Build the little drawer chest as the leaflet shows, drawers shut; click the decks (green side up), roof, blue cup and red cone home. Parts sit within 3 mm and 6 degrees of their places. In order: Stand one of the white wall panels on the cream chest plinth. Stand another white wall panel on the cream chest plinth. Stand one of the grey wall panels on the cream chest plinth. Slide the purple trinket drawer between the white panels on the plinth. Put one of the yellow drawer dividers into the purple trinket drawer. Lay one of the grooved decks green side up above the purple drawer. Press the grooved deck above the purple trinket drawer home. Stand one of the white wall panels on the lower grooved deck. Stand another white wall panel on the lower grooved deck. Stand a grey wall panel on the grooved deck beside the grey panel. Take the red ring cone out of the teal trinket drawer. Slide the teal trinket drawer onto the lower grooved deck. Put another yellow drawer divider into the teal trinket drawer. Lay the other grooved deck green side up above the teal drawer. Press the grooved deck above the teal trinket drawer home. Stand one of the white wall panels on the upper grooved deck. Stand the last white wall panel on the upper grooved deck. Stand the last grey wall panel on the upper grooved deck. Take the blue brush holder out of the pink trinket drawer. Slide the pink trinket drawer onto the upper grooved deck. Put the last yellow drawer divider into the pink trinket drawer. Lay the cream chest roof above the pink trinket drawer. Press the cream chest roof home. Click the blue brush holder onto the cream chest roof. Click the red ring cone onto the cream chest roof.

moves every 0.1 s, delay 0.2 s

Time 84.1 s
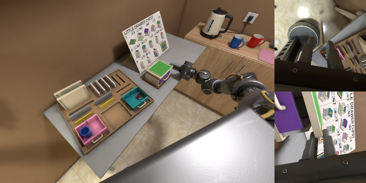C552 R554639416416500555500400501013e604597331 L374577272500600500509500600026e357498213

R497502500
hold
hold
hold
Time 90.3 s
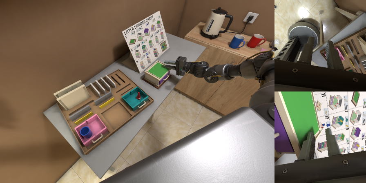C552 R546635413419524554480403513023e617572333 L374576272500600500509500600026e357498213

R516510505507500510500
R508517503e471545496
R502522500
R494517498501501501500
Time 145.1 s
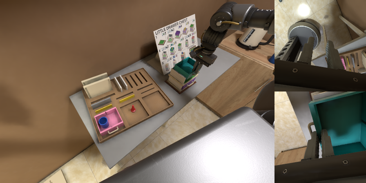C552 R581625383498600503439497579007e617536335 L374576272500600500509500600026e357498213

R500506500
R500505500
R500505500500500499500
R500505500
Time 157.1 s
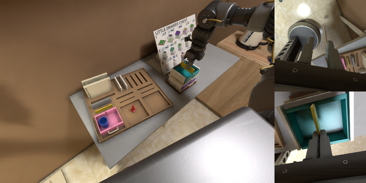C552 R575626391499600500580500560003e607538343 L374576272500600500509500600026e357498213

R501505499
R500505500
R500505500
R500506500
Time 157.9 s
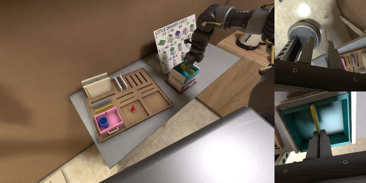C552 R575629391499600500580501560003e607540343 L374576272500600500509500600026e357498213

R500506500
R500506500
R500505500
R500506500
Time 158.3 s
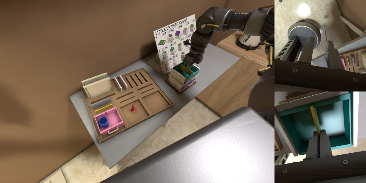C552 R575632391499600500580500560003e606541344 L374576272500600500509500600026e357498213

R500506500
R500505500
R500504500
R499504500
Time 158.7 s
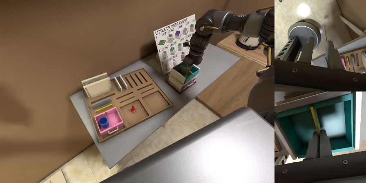C552 R575634391499600500580500560003e606542344 L374576272500600500509500600026e357498213

hold
R500500500
hold
hold
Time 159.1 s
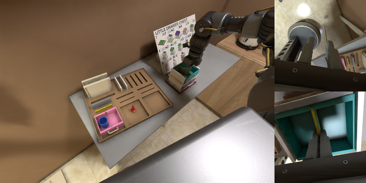C552 R575635392500600500580500560003e606543344 L374576272500600500509500600026e357498213

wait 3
R500500500500500500513
hold
R500500500500499500500
hold
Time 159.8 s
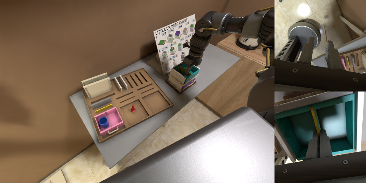C552 R575635391499600500580501560003e606543344 L374576272500600500509500600026e357498213

hold
hold
R500494500
R500488500
R499479500
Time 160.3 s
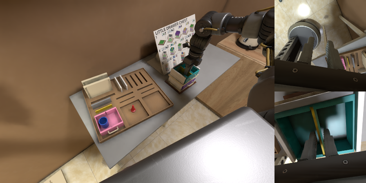C552 R575635391499600500579500561016e606543344 L374576272500600500509500600026e357498213

R498474499500500500510
R490475498501497500500
R479482497500493500500
R465490496500487501500
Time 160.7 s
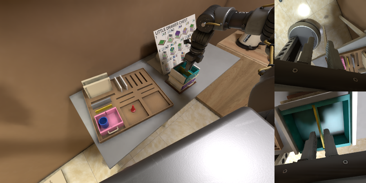C552 R574627391499600500579500561016e607539343 L374576272500600500509500600026e357498213

R454495495500484501500
R448498493500482501500e475493513
R445498493500481502500e471493514
R444497493500480502500e468493514
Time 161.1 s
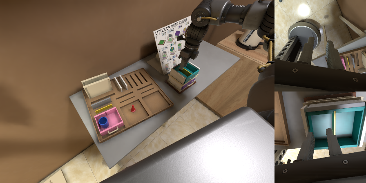C552 R560623390498600501567501574026e599537347 L374576272500600500509500600026e357498213

R443498492500480502500e465495514
R444497493500481502500e463494513
R443497493501480502500
R444497493501481502500
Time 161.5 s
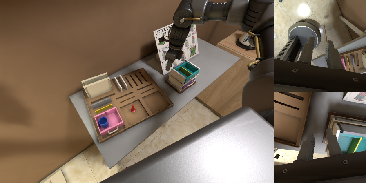C552 R538622387496600500545502589026e585534353 L374576272500600500509500600026e357498213

R444498492500481502500
R444498492500481502500
R444497493500480502500
R444497493501480502500e454495503
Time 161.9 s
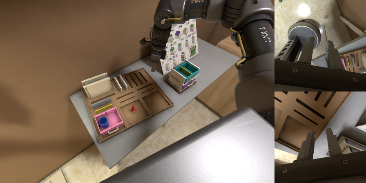C552 R516621384494600499520502598026e569533357 L374576272500600500509500600026e357498213

R445497493501481502500e453496501
R445497492501481502500e452495498
R445498492500481502500
R444498493500480502500
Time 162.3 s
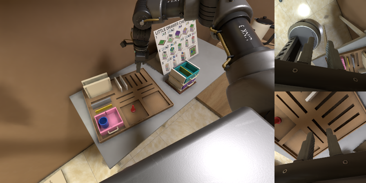C552 R496620382492600498496501600026e555532358 L374576272500600500509500600026e357498213

R444497493500480502500
R448497493501482502500
R455499493501484502500
R467507495501488502500
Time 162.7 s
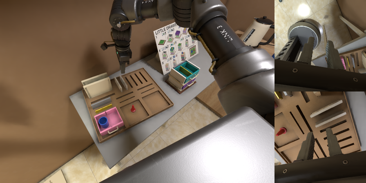C552 R472619379490599495466501594026e529531354 L374576272500600500509500600026e357498213

R479514497500492501500
R490517499
R496515500
R500509501
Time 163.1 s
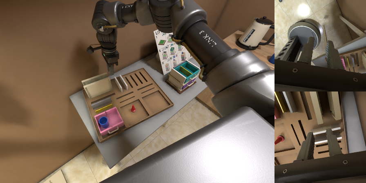C552 R460622377490599494453500588026e519535351 L374576272500600500509500600026e357498213

hold
hold
hold
R501505500
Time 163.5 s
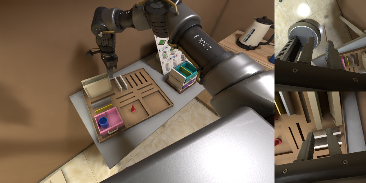C552 R459625377489599494452500588026e518537351 L374576272500600500509500600026e357498213

R501511501
R501519501
R500522501
R500521500
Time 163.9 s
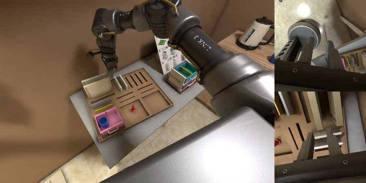C552 R459627377489599494453500588026e518538352 L374576272500600500509500600026e357498213

R500515500
R500509500
hold
hold
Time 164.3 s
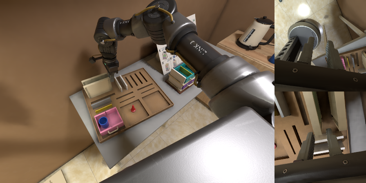C552 R459636377490599494453500588026e517544352 L374576272500600500509500600026e357498213

hold
R500499500500500500482
hold
hold
hold
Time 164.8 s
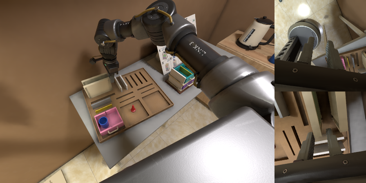C552 R459636377489599494453500588013e517544352 L374576272500600500509500600026e357498213

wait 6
R500494500
R500488500501500501500e503488500
R499477501503500503500
R499467501506500506500
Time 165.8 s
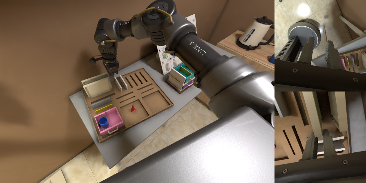C552 R459634377489599495452500588013e517542351 L374576272500600500509500600026e357498213

R499455503510500509500
R499449502512500511500
R498446503514500513500
R497447503514500513500e536469501
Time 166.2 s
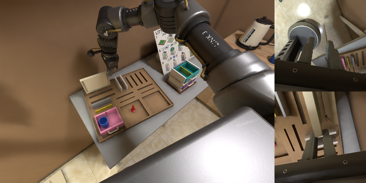C552 R459619378480598507453484587013e529532354 L374576272500600500509500600026e357498213

R497450503514500513500
R496452503514499512500
R497459503513499511500
R498466502510500509500
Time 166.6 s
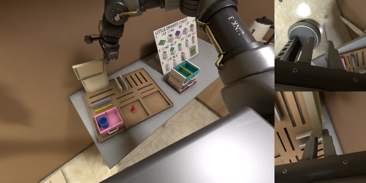C552 R458601379465591523458462582013e539523354 L374576272500600500509500600026e357498213

R499476502507500507500
R499484501505500505500
R499492501
hold
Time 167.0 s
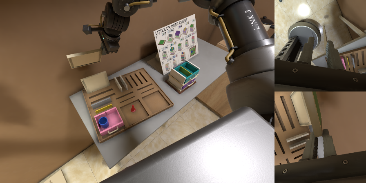C552 R457588380455582535462447576013e547518353 L374576272500600500509500600026e357498213

hold
hold
hold
B500500495
B500500482
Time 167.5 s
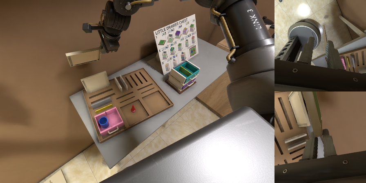C552 R457587380454581536463446575013e548517353 L374576272500600500509500600026e357498213

R501499500 B500500463
R503500501500500501500 L502499502 B500500447
R505500502 B500500439
B500500438
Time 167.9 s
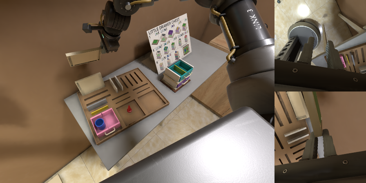C552 R457587381455581536463446575013e549517354 L374576272500600500509500600026e358498213

B500500444
B500500458
B500500477
R497499498
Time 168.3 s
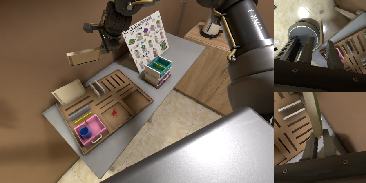C552 R457587380454581536463446575013e548517353 L374576272500600500509500600026e357498213

R496499498 L498501497
hold
hold
hold
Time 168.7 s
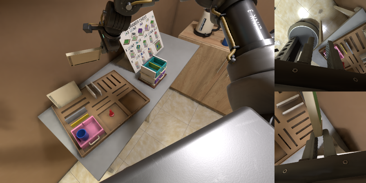C552 R457587380454581536463446575013e549517353 L374576272500600500509500600026e358498213

hold
R501494500
R503489501501500501500
R512490505503499503500
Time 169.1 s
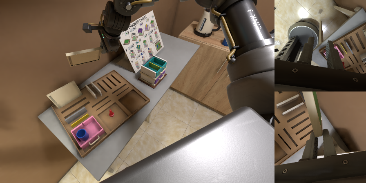C552 R457587380454581536463446575013e548517353 L374576272500600500509500600026e357498213

R523496510506498505500
R535506516509497507500
R543513520511496508500
R547518521512496509500e566532500
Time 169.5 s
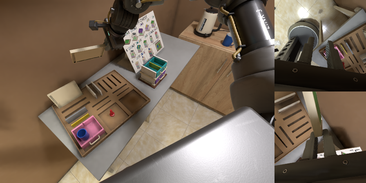C552 R465585384449576541464438570013e561519354 L374576272500600500509500600026e358498213

R547518521512495509500
R547518520512495509500
R547519520512496509500
R547518520512496510500
